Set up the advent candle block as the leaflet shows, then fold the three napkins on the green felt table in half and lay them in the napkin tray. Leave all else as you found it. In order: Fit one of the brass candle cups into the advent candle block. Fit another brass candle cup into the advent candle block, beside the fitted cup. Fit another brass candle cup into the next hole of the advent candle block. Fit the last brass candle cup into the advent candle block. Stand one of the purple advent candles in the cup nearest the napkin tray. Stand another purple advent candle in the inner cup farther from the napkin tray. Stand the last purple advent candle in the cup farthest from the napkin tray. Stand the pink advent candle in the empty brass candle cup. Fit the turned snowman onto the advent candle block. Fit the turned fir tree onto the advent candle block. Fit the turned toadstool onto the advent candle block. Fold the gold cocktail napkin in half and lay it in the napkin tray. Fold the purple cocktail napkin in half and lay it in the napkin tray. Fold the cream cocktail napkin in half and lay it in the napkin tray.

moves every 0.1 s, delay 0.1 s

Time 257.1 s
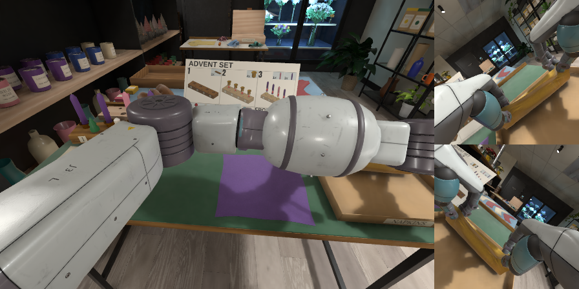C537 R644588349503594534490466594000t522552651i531568653m506566653e670535195 L597588355502594534475533409000t521448651i529430654m507433652e474548326 E504537

R501478515498500500500 L501480514499500500500e499487501
R501478516 L501480515498500500500
R501479517499500500500 L501481516
R501481518499500500500 L501484516498500500500e501482500
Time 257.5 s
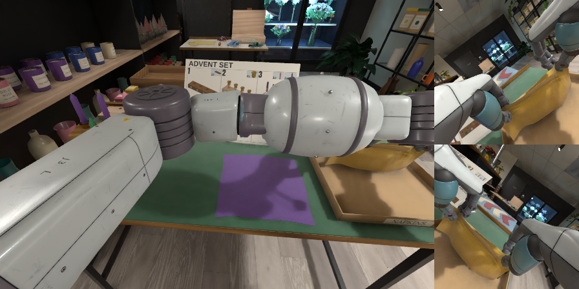C537 R644580354502595532490468594000t522552651i531568653m506566653e670537201 L598581359502595532475532408000t521448651i529430654m507433652e474543326 E504537

R501484518498500500500 L501487517e501474500
R502487519 L501488519499500499500e501478500
R502492520498500499500 L501494519498500499500e501491500
R501494522498500500500 L501495521e502497500
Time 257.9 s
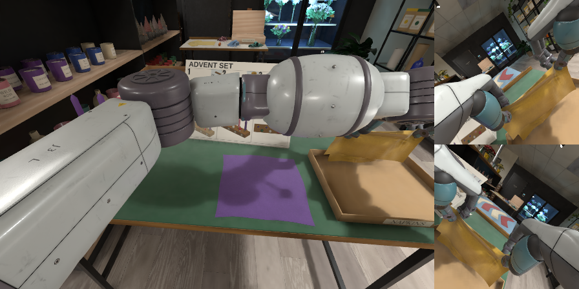C537 R645573362502595530490471595000t522552651i531568653m506566653e670539210 L598575367502596530475529408000t521448651i529430654m507433652e474536326 E504537

R501496525498500500500 L501497523498500500500e503499500
R502497525498501500500e496503528 L502498524498500500500e504499499
R502498525 L502499523
R502498523 L501500520
